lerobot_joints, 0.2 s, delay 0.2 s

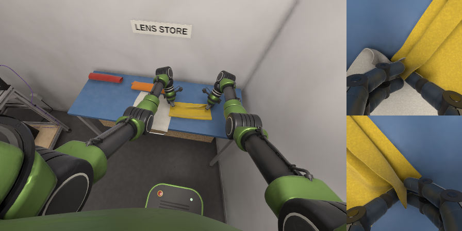R joints -5 46 35 22 -105 35, 687 -135 866, 16 0 -99, 85 -51 14, 0, tips 0 -9 145, 12 8 146, -12 8 146. L joints -6 41 45 23 -108 39, 672 125 867, 17 0 -98, -84 -53 -15, 0, tips 0 9 145, 12 -8 146, -12 -7 146. Torso joints 680. Base. Camera 103 11 1670, 51 9 -86, 17 -99 0
{"right_j1.pos": -4.6, "right_j2.pos": 46.2, "right_j3.pos": 34.8, "right_j4.pos": 21.6, "right_j5.pos": -104.8, "right_j6.pos": 34.5, "right_grip.pos": 0, "right_thumb_x.pos": 0.0, "right_thumb_y.pos": -9.3, "right_thumb_z.pos": 145.4, "right_index_x.pos": 11.5, "right_index_y.pos": 7.9, "right_index_z.pos": 146.3, "right_middle_x.pos": -11.5, "right_middle_y.pos": 7.9, "right_middle_z.pos": 146.4, "left_j1.pos": -5.5, "left_j2.pos": 40.6, "left_j3.pos": 45.3, "left_j4.pos": 23.2, "left_j5.pos": -107.7, "left_j6.pos": 38.5, "left_grip.pos": 0, "left_thumb_x.pos": 0.0, "left_thumb_y.pos": 8.9, "left_thumb_z.pos": 145.1, "left_index_x.pos": 11.5, "left_index_y.pos": -8.2, "left_index_z.pos": 146.3, "left_middle_x.pos": -11.5, "left_middle_y.pos": -7.1, "left_middle_z.pos": 146.0, "t1.pos": 679.8, "forward.pos": 0.0, "left.pos": 0.0, "turn_left.pos": 0.0}

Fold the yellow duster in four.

{"right_j1.pos": -4.3, "right_j2.pos": 48.8, "right_j3.pos": 30.0, "right_j4.pos": 21.3, "right_j5.pos": -102.7, "right_j6.pos": 33.4, "right_grip.pos": 16, "right_thumb_x.pos": 0.0, "right_thumb_y.pos": -20.3, "right_thumb_z.pos": 145.7, "right_index_x.pos": 11.5, "right_index_y.pos": 19.1, "right_index_z.pos": 146.3, "right_middle_x.pos": -11.5, "right_middle_y.pos": 18.9, "right_middle_z.pos": 146.4, "left_j1.pos": -5.3, "left_j2.pos": 41.2, "left_j3.pos": 44.2, "left_j4.pos": 23.1, "left_j5.pos": -107.4, "left_j6.pos": 38.1, "left_grip.pos": 11, "left_thumb_x.pos": 0.0, "left_thumb_y.pos": 16.6, "left_thumb_z.pos": 145.3, "left_index_x.pos": 11.5, "left_index_y.pos": -15.0, "left_index_z.pos": 146.3, "left_middle_x.pos": -11.5, "left_middle_y.pos": -14.6, "left_middle_z.pos": 146.2, "t1.pos": 679.8, "forward.pos": 0.0, "left.pos": 0.1, "turn_left.pos": 0.0}
